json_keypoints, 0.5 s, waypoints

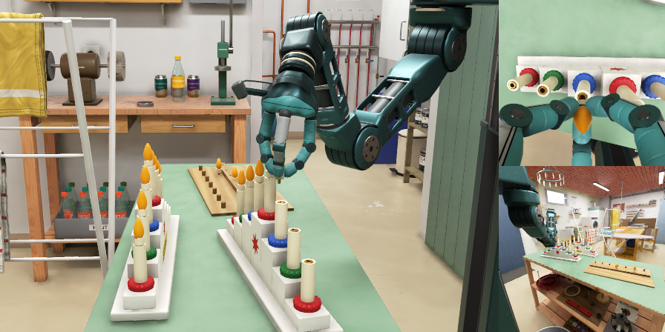R 400 426 232, 13 11 -99, -10 -99 -13, 9, tips 0 -12 151, 11 7 152, -11 7 152. Base. Camera 343 1350 479, 11 -96 -25, -99 -12 1
{"arm": {"points": [385.1, 412.2, 350.5, 402.0, 440.2, 234.2, 399.0, 411.5, 230.5], "thumb": [0.0, -12.1, 151.2], "index": [11.4, 6.6, 151.8], "middle": [-11.4, 6.6, 152.0]}, "base": [0.0, 0.0, 0.000]}

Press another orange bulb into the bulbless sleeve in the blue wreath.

{"arm": {"points": [386.7, 412.9, 332.9, 398.3, 443.9, 216.3, 398.2, 411.3, 212.3], "thumb": [0.0, 5.9, 140.2], "index": [-17.6, -7.4, 129.9], "middle": [17.5, -7.4, 129.1]}, "base": [-0.3, 0.0, 0.000]}
